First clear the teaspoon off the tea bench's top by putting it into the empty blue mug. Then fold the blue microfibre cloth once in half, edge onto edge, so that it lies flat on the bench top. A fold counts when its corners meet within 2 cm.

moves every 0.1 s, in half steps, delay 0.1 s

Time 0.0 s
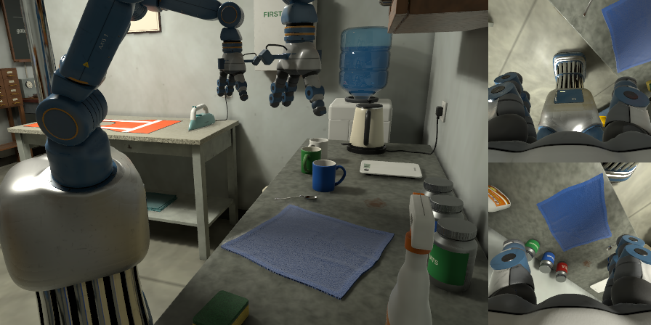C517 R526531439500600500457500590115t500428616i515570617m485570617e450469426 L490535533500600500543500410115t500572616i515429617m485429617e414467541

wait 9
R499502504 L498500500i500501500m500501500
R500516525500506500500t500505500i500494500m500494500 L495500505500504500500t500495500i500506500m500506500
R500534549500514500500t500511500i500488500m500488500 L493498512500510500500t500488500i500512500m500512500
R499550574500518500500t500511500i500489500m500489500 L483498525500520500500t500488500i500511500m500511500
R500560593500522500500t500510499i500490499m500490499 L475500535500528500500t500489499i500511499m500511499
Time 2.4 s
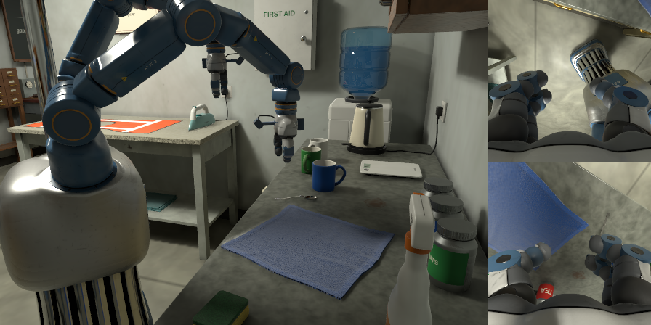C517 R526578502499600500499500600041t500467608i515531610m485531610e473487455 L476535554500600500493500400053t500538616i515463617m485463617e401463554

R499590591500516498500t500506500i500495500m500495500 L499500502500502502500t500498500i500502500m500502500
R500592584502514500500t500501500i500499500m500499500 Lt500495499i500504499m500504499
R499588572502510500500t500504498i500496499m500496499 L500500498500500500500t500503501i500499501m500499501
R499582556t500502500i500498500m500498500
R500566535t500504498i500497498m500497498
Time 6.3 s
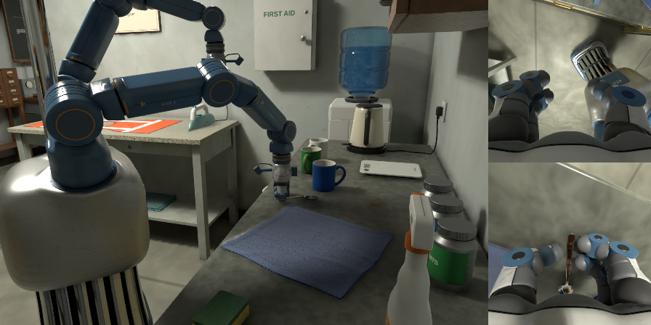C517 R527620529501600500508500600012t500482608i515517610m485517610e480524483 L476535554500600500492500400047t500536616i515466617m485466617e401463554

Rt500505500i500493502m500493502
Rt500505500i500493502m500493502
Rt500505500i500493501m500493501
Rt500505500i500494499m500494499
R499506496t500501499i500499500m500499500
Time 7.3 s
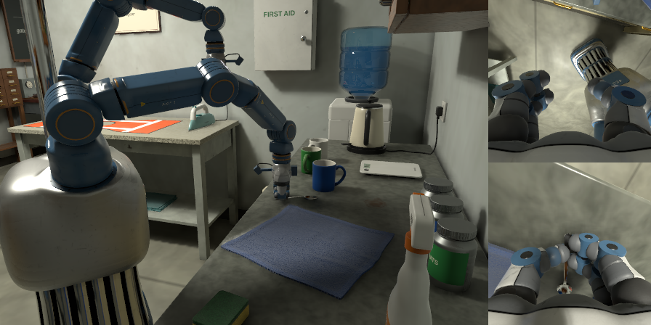C517 R527619529501600500508500600000t500488608i515508611m485508611e480524483 L476535554500600500492500400047t500536616i515466617m485466617e401463554

R501452498
R500436500502502501500i500498499m500498499
R499420513509514504500t500503498i500497498m500497498
R498414525516526508500
R500422541526538512500t500504497
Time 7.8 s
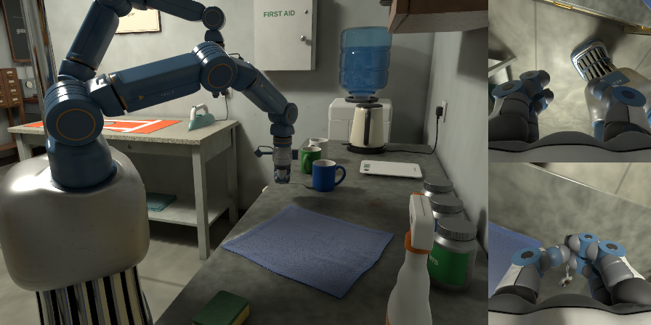C517 R527603531499600505515496599000t500489608i515508611m485508611e479514480 L476535554500600500492500400047t500536616i515466617m485466617e401463554

R500436553532548513500i500496498m500496498
R505444556534554514500t500505496i500496497m500496497
R512448557534554514500i500495497m500495497
R521448555536552514500
R527448551536552514500t500506496i500494496m500495496
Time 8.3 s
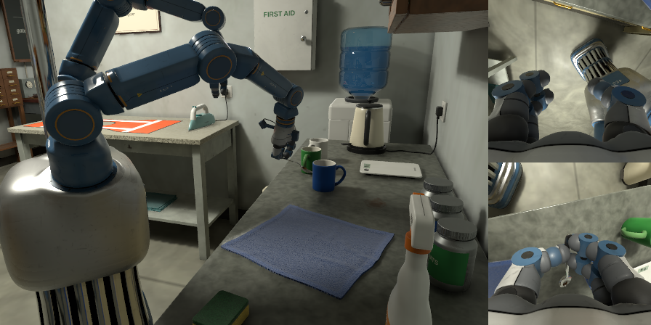C517 R529587545496593536559473576000t500489608i515508612m485507611e479508476 L476535554500600500492500400047t500536616i515466617m485466617e401463554

R535448545534552514500
R541450542534552514500
R548452538536552514500
R553454531536552514500
R557456523534552514500
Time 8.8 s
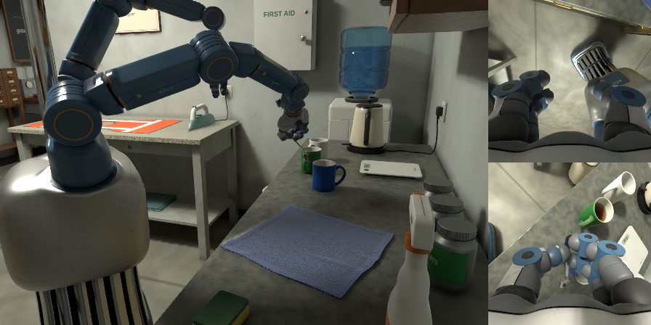C517 R540573557509576564590466527000t500490608i515508612m485507612e480508472 L476535554500600500492500400047t500536616i515466617m485466617e401463554

R562458518534552514500
R564462511534554514500
R566466503534554512500
R568472492534552512500t500506495i500493495
R569478486534552512500
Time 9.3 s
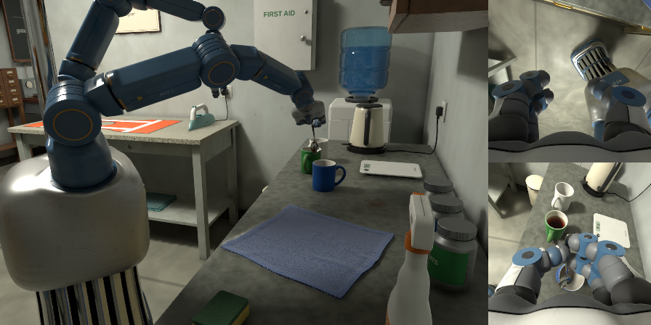C517 R559562560539555574592483465000t500490608i515508612m485507612e481511471 L476535554500600500492500400047t500536616i515466617m485466617e401463554

R563488481532548513500
R553500479527540510500
R533518484518526506500
R517528492509514502500
R505522497
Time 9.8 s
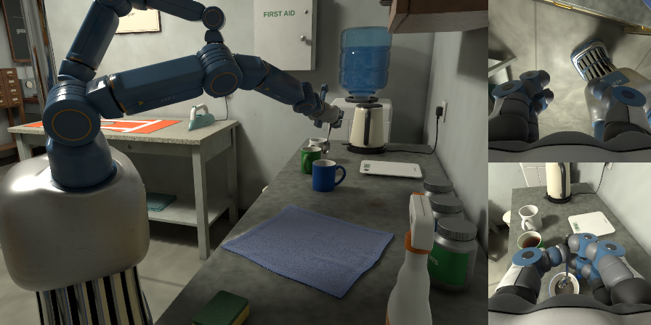C517 R571565555557543569577500436000t500490608i515508612m485507612e483517471 L476535554500600500492500400047t500536616i515466617m485466617e401463554

hold
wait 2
R500498500
hold
R498512500
R496536499
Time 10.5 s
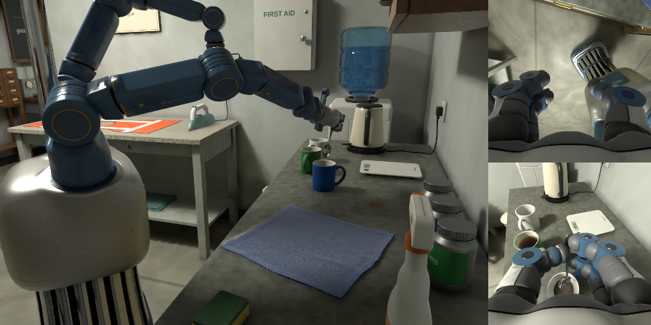C517 R572566555558543569577500436000t500490608i515508612m485507612e484519471 L476535554500600500492500400047t500536616i515466617m485466617e401463554

R496556499
R494564499
R495566497
R494566499500498502500
R494558499i500493493
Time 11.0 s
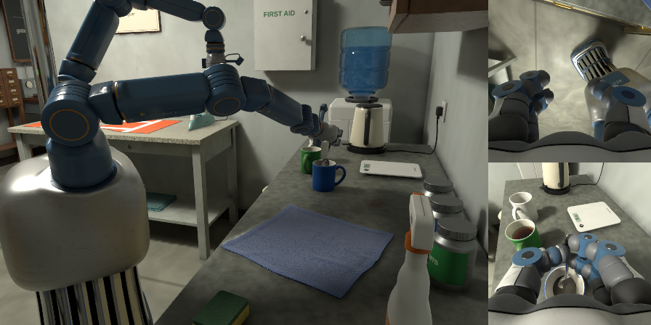C517 R571582555558543569577500436000t500490608i515508612m485507612e486532469 L476535554500600500492500400047t500536616i515466617m485466617e401463554

R496546499
R498530499
hold
hold
hold
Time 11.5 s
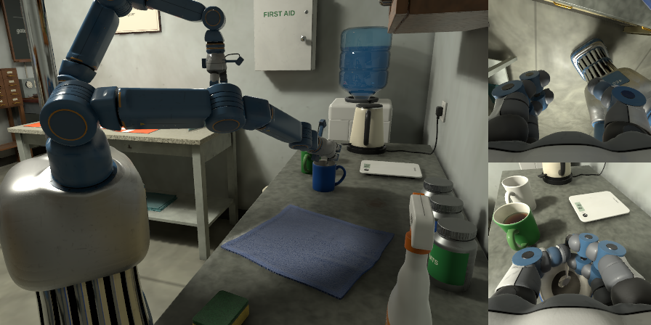C517 R570591555557544570577501437000t500490608i515508612m485507611e486538469 L476535554500600500492500400047t500536616i515466617m485466617e401463554

hold
hold
hold
R498498500
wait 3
Rt500504498i500495496m501498499
Rt500490509i500508505m501513508
Rt500465515i500530512m500531512
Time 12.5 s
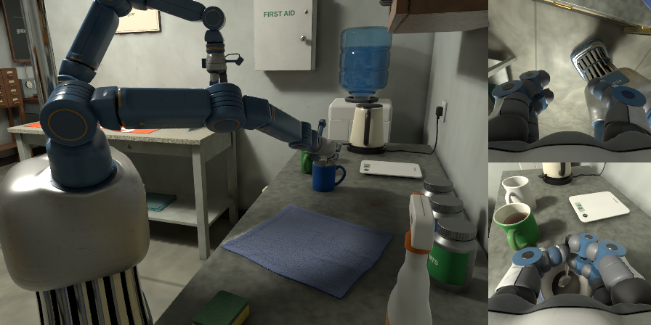C517 R570591555557544570577501437000t500489609i515508612m485508612e486538469 L476535554500600500492500400047t500536616i515466617m485466617e401463554

Rt500447510i500556508m500554508
Rt500450502m500554500
hold
Rt500481495i500519496
Rt500490496i500514495
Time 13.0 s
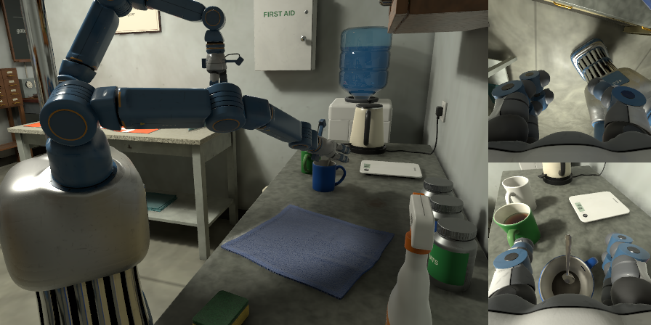C517 R570591555557544570577501437103t500436619i515559621m485563620e486538469 L476535554500600500492500400047t500536616i515466617m485466617e401463554

Rt500494497m500505498
R496484493t500501499i500500498m500497499 L500500498
R491458481t500510500i500491499m500490500 L502502493500502500500
R486436460496498499500t500511500i500489500m500489500 L509512477500508500500
R481424437489490498500t500510499i500490499m500490499 L520526456500514500500
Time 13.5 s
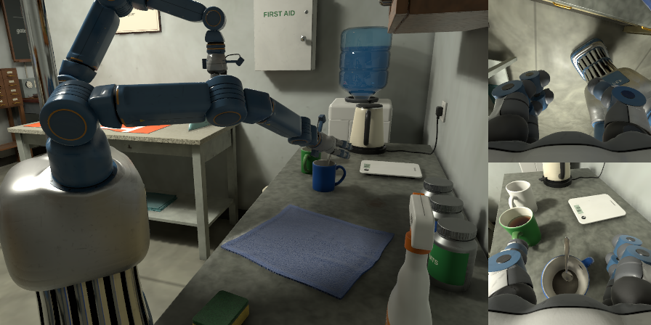C517 R568583551557544569578499437101t500437617i515561618m485561618e487529463 L477536552500600500489500401047t500536616i515466617m485466617e402463553

R475436420481478498500t500509499i500490499m500490499 L531538439500520500500
R467464413468464497500t500510499i500490499m500490499 L538544427500522500500
R464492408460456497500t500511500i500489500m500489500 L539548423500522498500
R465504404458454498500t500511500i500488500m500488500 L541552422500522498500
R469512394456452496500t500512500i500488500m500488500 L541552420500520500500
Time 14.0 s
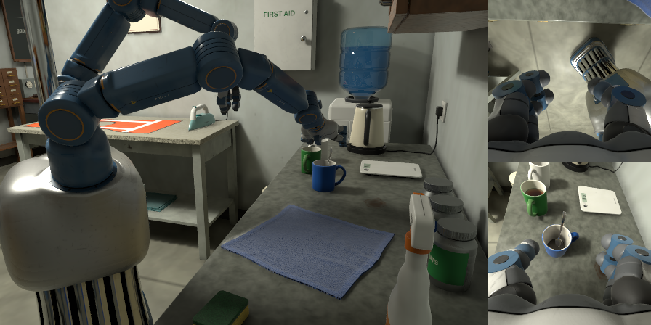C517 R561574530539560570591484463076t500450616i515548617m485548617e484511450 L486547535500600500472500404047t500536616i515466617m485466617e412467548

R474516385456452496500t500512500i500488500m500488500 L544554416500520500500
R481518377458454498500t500501500i500499500m500499500 L543556414500518498500
R486520374458456498500t500504499i500496499m500496499 L542556416500518498500
R492520370460456497500t500504500i500496500m500496500 L541554420500518498500
R496520371460456497500t500504500i500497500m500497500 L539552423500518498500
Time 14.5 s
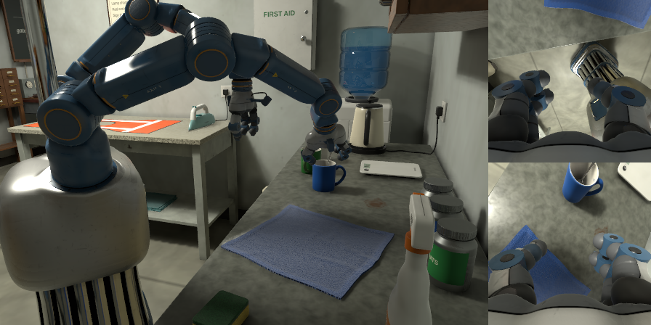C517 R555579495513585550596476516055t500460616i515538617m485538617e481504439 L499564510500600500453500412047t500536616i515466617m485466617e431481534

R500520372460458497500t500506499i500495499m500495499 L538552425500518500500
R504520371462458497500t500501500i500499500m499500500 L537550430500518500500
R509518373462458497500t500504499i500497499m500497499 L533548432500516498500
R512518372460458497500t500500501i500500501m500499500 L532548437500514498500
R517516381462460497500t500503500i500498500m500498500 L529546442500512498500
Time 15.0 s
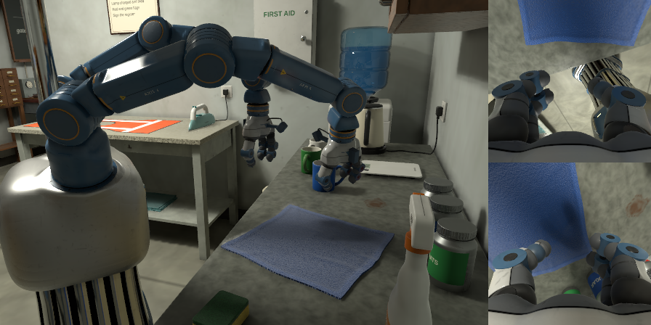C517 R557584460502598520580486559047t500465616i515534617m485535617e482508436 L509578491500600500440500420047t500536616i515466617m485466617e442499520

R519516391466462496500t500499501i500500501m500500501 L526544446500510498500
R518518411472472496500t500499500 L524542455500508500500
R515522441483484498500 L516540465
R509518469492492500500 L509528477
R504508489 L504512491
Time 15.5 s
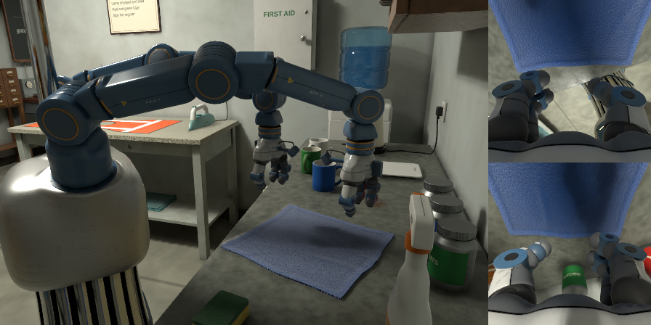C517 R561589440502600500564499577048t500464616i515534618m485535618e484516436 L514589480500600500435500424047t500536616i515466617m485466617e446515510

R500500498
hold
hold
R504524499501500498500 L504524499501500498500
R508550498503500495500 L508552498501500496500
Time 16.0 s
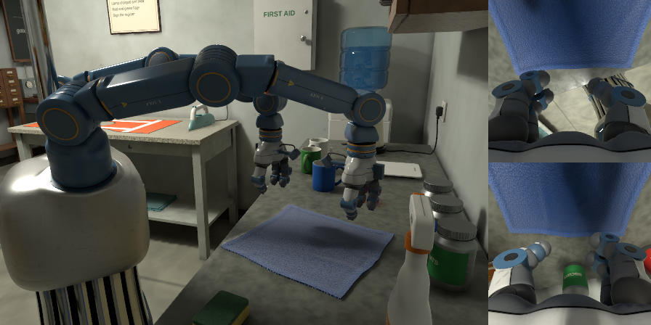C517 R561591439503600500564498577048t500464616i515534618m485535618e485518436 L515591480501600500435501424047t500536616i515466617m485466617e446517509

R508570498503502495500 L507570496501500496500
R508576498 L505574497501500496500
R503576497501500498500 L503576497
R501570498 L501572498501500498500
R500556498 L499558496
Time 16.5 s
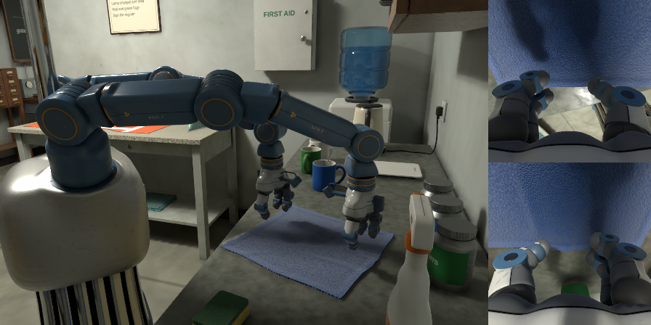C517 R563609439505600502565495576048t500464616i515534618m485535618e486529436 L516609479503600501435503424047t500536616i515466617m485466617e447528507

R500540498500500498500 L500540498
R500520498 L500520500
hold
hold
hold
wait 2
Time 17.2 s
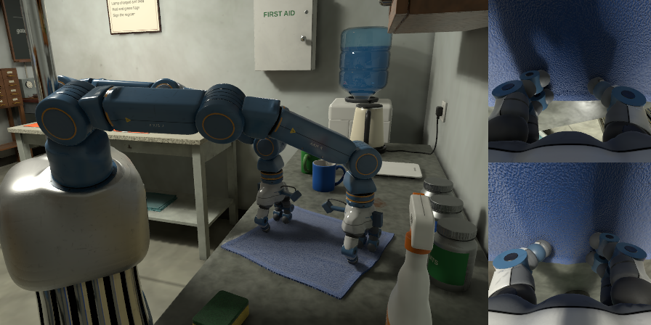C517 R563616438506600502565495576048t500464616i515534618m485535618e487536437 L516617478504600502435504424047t500536616i515466617m485466617e447536506

R500502500 L500502498
R500506500 L498504499t500501501
R500508500 L498506499
R500510500
R496508501502502501500 L498508500
R492508502503504503500 L496508507500502502500
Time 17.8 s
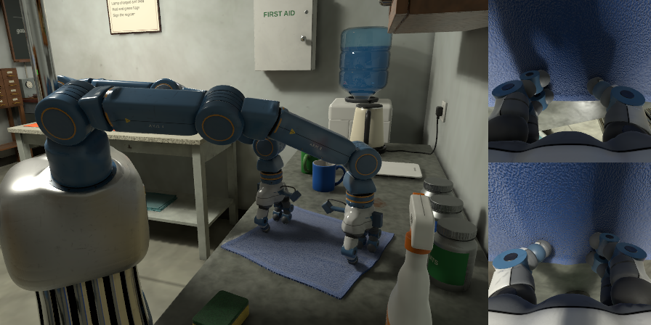C517 R563617438506600501565495576047t500464615i515534618m485535618e487537437 L516617478504600501435503424046t500535616i515466617m485466617e447536506

R486508503501506506500 L493508512501506504500t500503500
R484508504501506506500 L491508514503506503500
R489506505501504504500t500498501 L493508512502504501500
Ri500500499
Lm500499500
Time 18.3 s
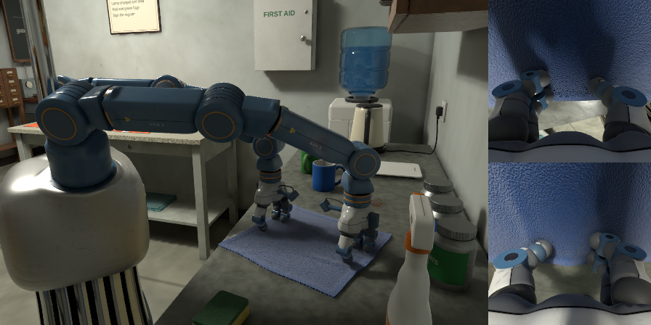C517 R560617439502600501568498573047t500465615i515534618m485535618e487535437 L515617480502600501433502426048t500537616i515466617m485466617e448533508

R498506500502500501500t500498501 Lt500501501
Li500499500
Rt500497501
hold
Rt500505501i500495501m500494500 Lt500495500i500506500m500505500
Rt500511500i500490500m500488499 Lt500489500i500511500m500511500
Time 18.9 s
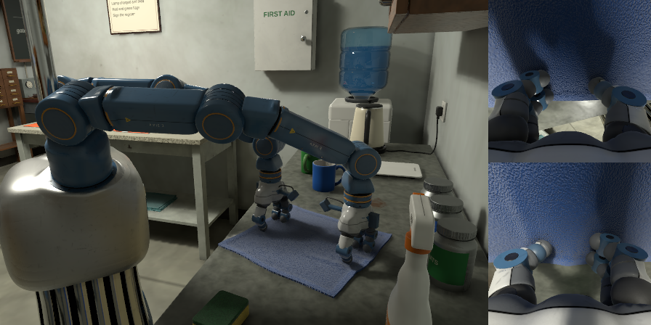C517 R560617439502600502568497573047t500465616i515534617m485534618e487536437 L515617481502600501433502426048t500537616i515466617m485466617e448533508

R498508500t500512500i500489500m500487500 Lt500488500i500512500m500512500
Rt500512500i500488500m500489500 Lt500488500i500512500m500512500
Rt500510496i500492497m500492497 L501506504t500495498i500505498m500504498
R500506502t500518490i500485493m500485492 Lt500486493i500512495m500512495
Rt500521486i500482490m500481489 L500508502t500479487i500518490m500518490
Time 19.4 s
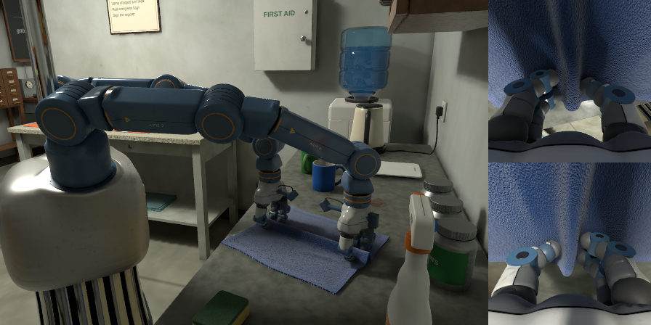C517 R560617439501600502568498573020t500479615i515522616m485521617e487536437 L515617481502600501433502426024t500525615i515478617m485478617e448533508

Rt500516490i500486493m500486493 Lt500479487i500518490m500518490
R500500500t500507496i500493497m500493497 Lt500487492i500512493m500512493
R500502498t500503500i500497500m500497500 L500500500t500495498i500506498m500506498
R500504498t500501501i500498500m500498500 L500504500t500498500i500504499m500503499
R500504500t500500502i500499501m500499501 L500506500t500499501i500503500m500502500
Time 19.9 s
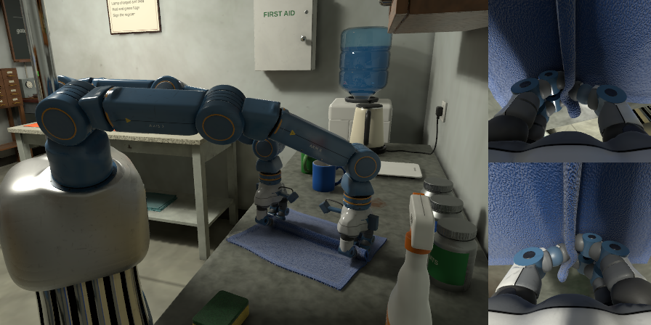C517 R560618439501600502568497573000t500490610i515512613m484511613e487536437 L515618481502600502433503426000t500510609i515490612m485489612e448534508

R500506500t500498502i500500501m500500501 L498506500t500500501i500501500m500501500
Rt500497503i500502502m501502502 L498508500t500502502i500499501m500499501
Rt500496503i500503502m501503502 Lt500504503i500498502m500498502
R500508500t500495503i500504502m501504502 Lt500505504i500496503m500496503
Rt500495503i500504502m500504502 Lt500506504i500495503m500495503
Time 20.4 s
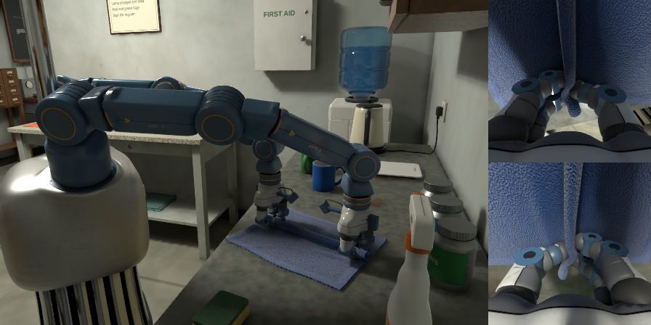C517 R560618439502600502568497573002t500488611i515513614m484512614e487537437 L515618481503600502433503426000t500512610i515489613m485489613e448535508

Rt500495503 Lt500506504m500495503
Rt500495503i500504502m500504502 Lt500506504i500495503
Lt500506504
Rt500495503m500504502 L498512500m500496503
Rt500495503 Li500496502
Ri500503502 Lt500506503
Rt500497502i500501501m500501501 Lt500503502i500498501m500498501
Rt500504498i500495498m500495498 L498510500t500496498i500504498m500504498
R498508499t500511493i500489494m500489494 Lt500489493i500511494m500510494
Rt500515489i500486491m500486491 L498508500t500485489i500514491m500514491
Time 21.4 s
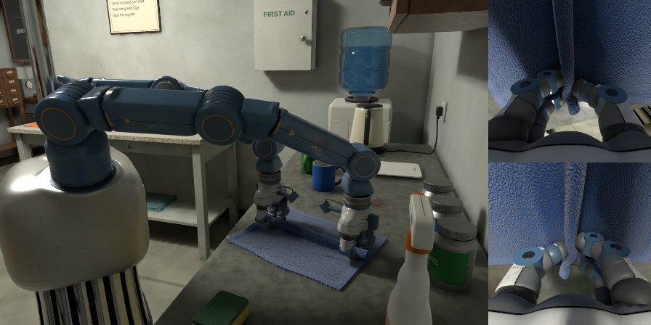C517 R560618439502600502568497573003t500488612i515514615m485513614e487537437 L515618481503600502433503426003t500513612i515488614m485488614e448534508

Lt500488491
hold
Ri500489493m500489493 Lm500510494
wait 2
R500490500 L500490498i500511493
R500474500 L500472498
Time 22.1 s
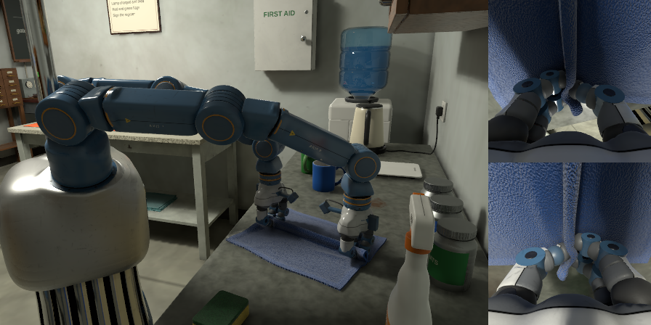C517 R560618439502600502568497573000t500491611i515511613m485510613e487537437 L515618481502600502433503426000t500510610i515491613m484491613e448534508

R502454500500500498500 L500452500
R504436501499498496500i500489493m501489493 L500438500500500498500t500488491m501510493
R511422502501496494500 L505424497501498496500
R515414503502494491500 L509414496503494495500
R517412504502494489500t500512491 L511412495502494493500
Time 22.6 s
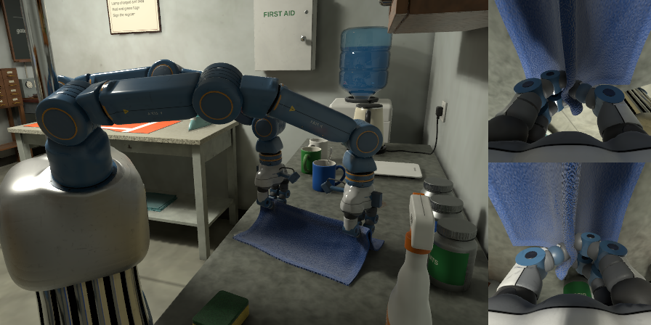C517 R562603439505600503566495575000t500491611i515511614m484510613e486525435 L516602480504600502434505425000t500510611i515491613m484491613e447523508

R520414506502494489500 L511414493502494493500i500511492
R522424505504492489500 L511424493501494494500
R521436503504492489500 L511436495501494494500
R517450502i500488492 L511450495501496496500
R513464503501498496500 L507464496501498498500
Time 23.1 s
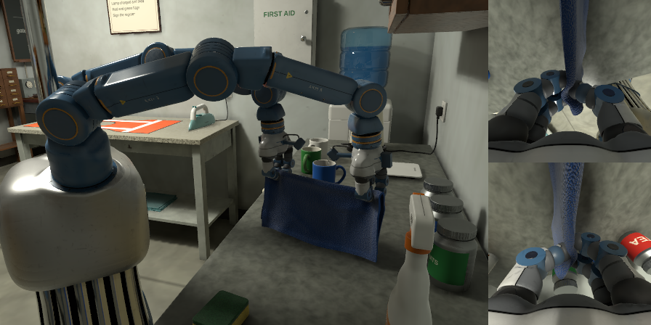C517 R568581441515599506560486579000t500491611i515511614m484510614e484513435 L519581479511599504439510422000t500510611i515491613m484491613e444512507

R507482502 L504482499
R502494500
hold
hold
hold
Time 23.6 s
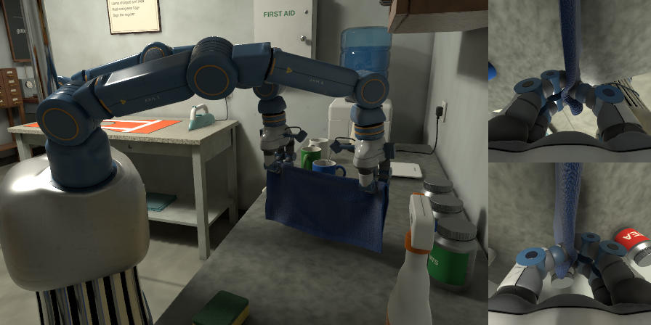C517 R569579441516598506560485579000t500491611i515511614m484510614e484513435 L520579479511599505439510422000t500510611i515491613m484491613e444512506

hold
hold
hold
hold
hold
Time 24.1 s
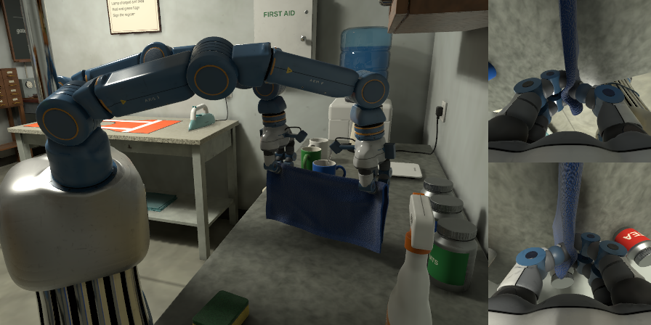C517 R569579441516598506560485579000t500491611i515511614m484510614e484513435 L520579479511599505439510422000t500510611i515491613m484491613e444512506

hold
R491506488501500504500 L491506488502498500500
R482516476504500507500 L482516476506498501500
R473524463508498508500 L473524463509500502500
R466528455508498506500 L465528457509498502500
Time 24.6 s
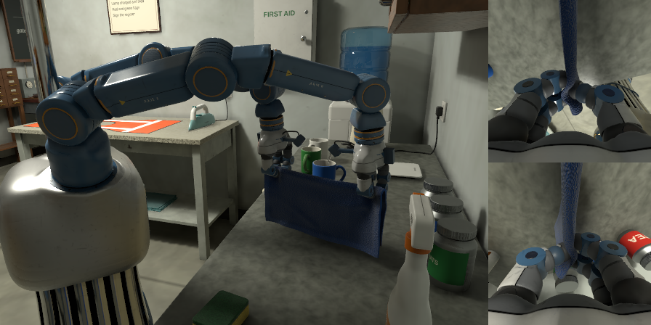C517 R565582436512599509560486579000t500491611i515511614m484510614e483514431 L517582474510599508439513421000t500510611i515491613m484491613e443512502

R464530453509500502500 L462530452510498498500
R462530452508500500500 L462530452509500496500
R461530450507500496500m501488492 L462532452509500496500
R462532452507500494500 L462534454507500496500
R464536453509500494500 L462536454507500494500
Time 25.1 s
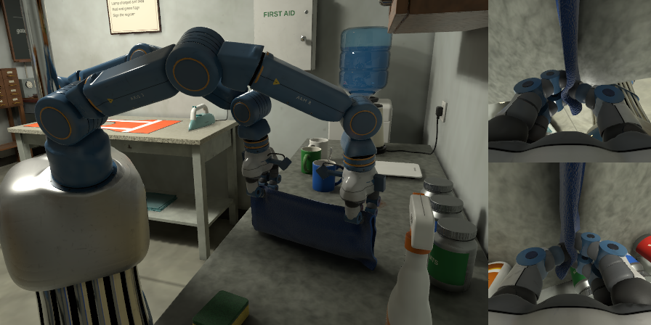C517 R555591423513598516560479578000t500491611i515511614m484510614e476508417 L507591461513598517441521422000t500510610i515491613m484491613e438512492

R465540455509500494500 L465538455507500494500
R467542456507500494500 L467542456507500494500
R467544458505500497500 L467546458507500494500
R470548460505500497500 L468548460505500495500
R471548464507500496500 L471548464505500497500
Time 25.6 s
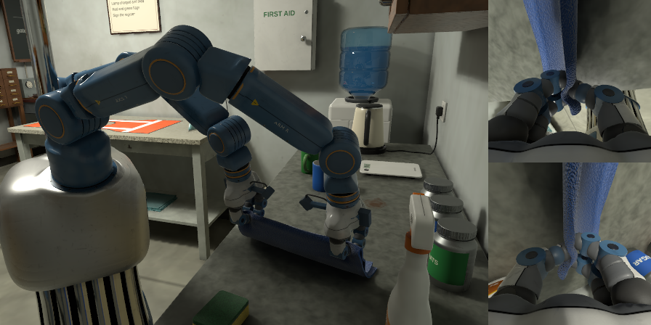C517 R547602412517596522559472576000t500491611i515511614m483509614e472509408 L498602450518596522442529424000t500510610i516491613m484491613e434516483

R473546465507500494500 L473546465505500497500
R476544467505500495500 L474544469505500497500
R479536474503500497500 L479534474503502497500
R486524483 L486524483503500497500
R492512492502500500500 L492512492501500498500
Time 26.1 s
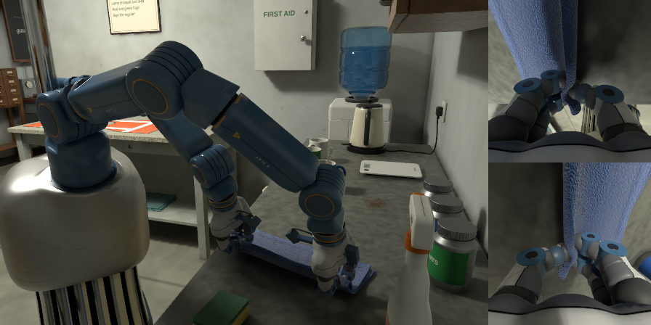C517 R541613404521594526557466575000t500491611i515511614m483509614e468516399 L492613442521594527443534425000t500509610i516491613m484491613e430527474

hold
hold
hold
R500498498t500508493i500491494m501492494 Lt500492494i500508495m500507495
R500496498t500492502i500507501m501508501 L500498498t500508503i500492502m500491502
R500496498t500473506i500523504m502527504 L498496499t500528506i500473504m501472504
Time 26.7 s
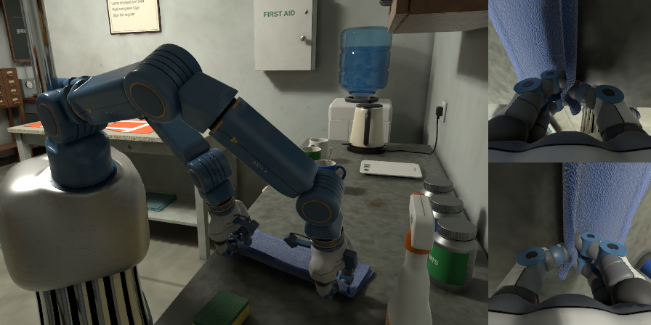C517 R540614403521594527557466574000t500491611i515511614m483510614e467517398 L491614441521594527443534426000t500510610i516491614m484491613e429528473

R500496500t500465506i500527504m502532504 L498496499t500532506i499468504m501468504
R500496500497500503500t500469503i499524502m501528502 L500496498497500503500t500528503i499472502m501473502
R500496498493500506500t500481500i500519500m500518500 L500498498493500506500t500518500i500482500m500482500
R493496489490500509500 L492496492490500509500
R487494480486500510500t500497500i500507500 L484496483486500512500i500495500m500495500
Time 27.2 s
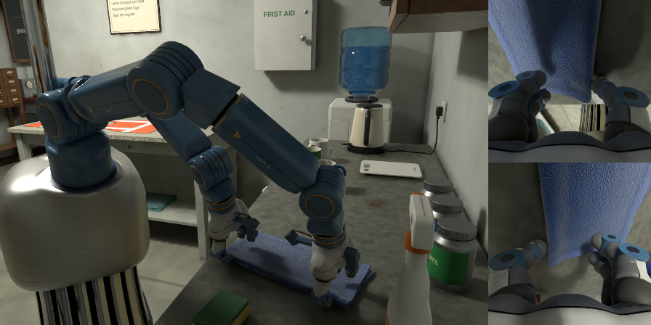C517 R540613403518595524558470575060t500457616i515539617m485540617e468516399 L491613441519595524442530424060t500542616i515460618m485460617e429527474

R484494475484500512500 L478496478484500512500t500502500m500498500
R483496473482500512500 L476496479482500512500
R489502478482500512500 L481500482482500512500
R492506483484500512500 L487506489486500512500
R493512489490500509500 L490512492490500509500
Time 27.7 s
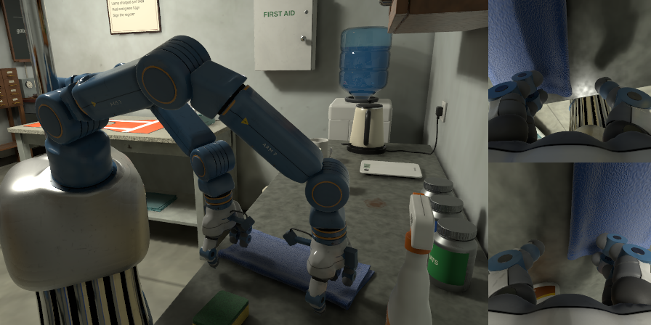C517 R536613396508599509561488579066t500455616i515543617m485544617e471513404 L486613435508599509439512421066t500545616i515457618m485457617e432523478

R494516493 L492516494
R495510495499500502500 L495512495499500502500
R494502493 L497502495
R497486495 L497484495
R494468493 L494468493
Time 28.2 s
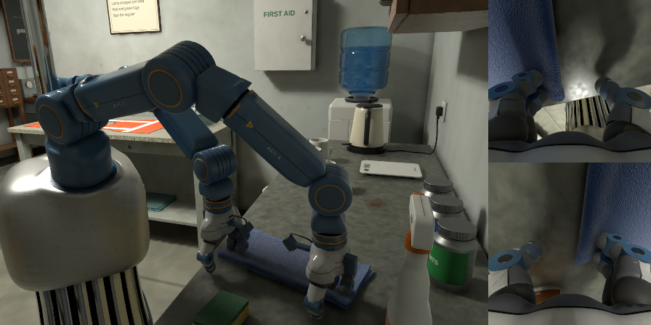C517 R535614394504600505561493579066t500455616i515543617m485544617e472514405 L484614434504600506439507421066t500545616i515457618m485457617e433524479

R491448490501500498500 L491450490500500498500e498462507
R489434488503500497500 L489434488501500498500e493454504
R488422486503500497500 L488420486503500497500
R488416486503500497500 L486416485505500497500
R488420484503500497500 L488422486505500497500
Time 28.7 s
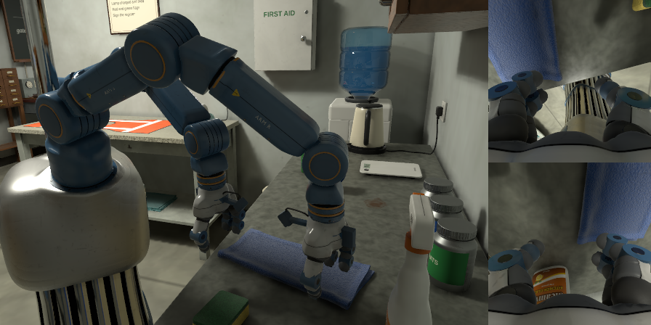C517 R532596391506600507561490579066t500455616i515543617m485544617e465501404 L481596430506599508439510421066t500545616i515457618m485457617e429512479

R488432486503500497500 L488434486
R491452488504500499500 L491452488503500497500
R494470491504500499500 L491468490
R497486495 L497484495502500500500
hold
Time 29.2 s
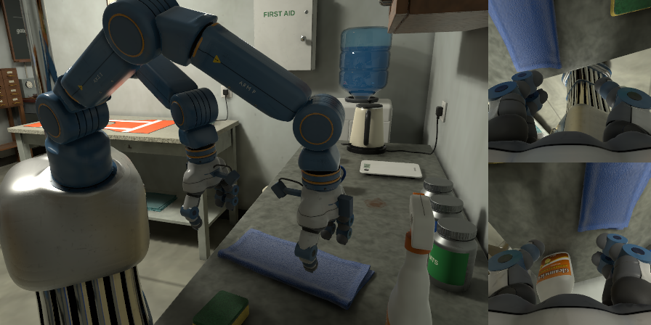C517 R530584388508599510561487578066t500455616i515543617m485544617e460495403 L479584427508599510440513422066t500545616i515457618m485457617e426507477

hold
hold
hold
hold
hold
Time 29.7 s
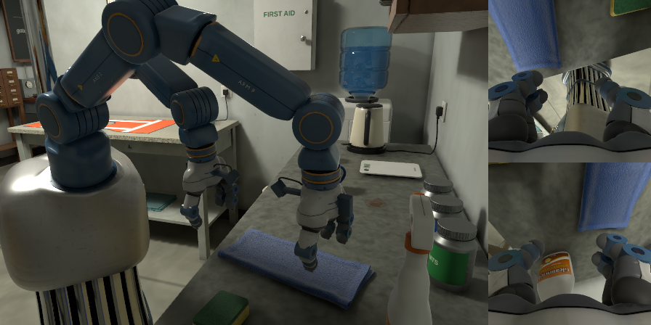C517 R530584388508599510561487578066t500455616i515543617m485544617e460495403 L479584428508599511439513422066t500545616i515457618m485457617e426507477

hold
hold
hold
